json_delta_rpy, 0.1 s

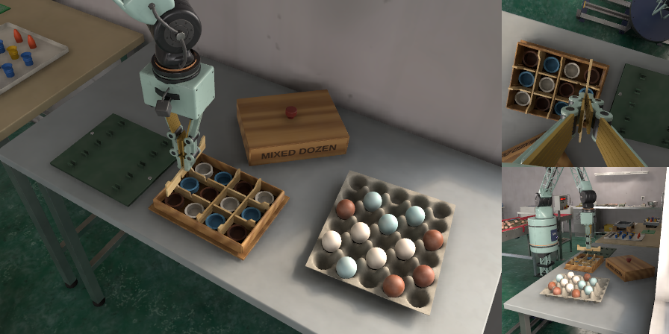R 699 -462 108, -1 2 -100, -13 99 2, 3. Base. Camera 128 -983 876, 59 36 -72, 53 -85 1

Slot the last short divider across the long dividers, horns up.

{"arm": {"position": {"x": 2.0, "y": -6.2, "z": -7.4}, "rotation": {"roll": 0.0, "pitch": 0.0, "yaw": -1.9}, "grip": 0.00}}
